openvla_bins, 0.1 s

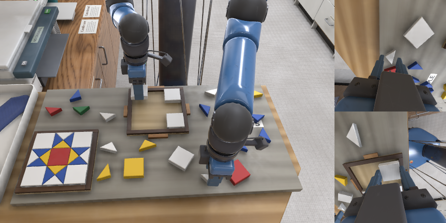R -91 -72 830, -2 63 77, -6 -77 63, 53. L 117 160 657, -2 62 78, 4 -78 62, 36. Base. Camera 669, 2 -63 -77

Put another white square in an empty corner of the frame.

128 128 128 128 128 128 135 129 128 128 128 128 128 97 128 128 128
